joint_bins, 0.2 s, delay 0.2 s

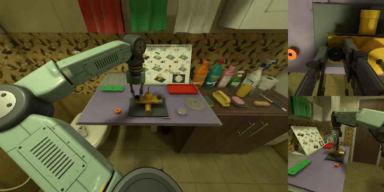R joints -71 114 70 109 61 99 -50, 635 72 104, 0 0 -100, 10 -99 0, 25. Torso joints 605. Base. Camera 241 6 438, 76 6 -65, 7 -100 0

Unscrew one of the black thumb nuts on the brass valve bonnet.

128 128 128 128 128 127 40 21 129 128 128 128
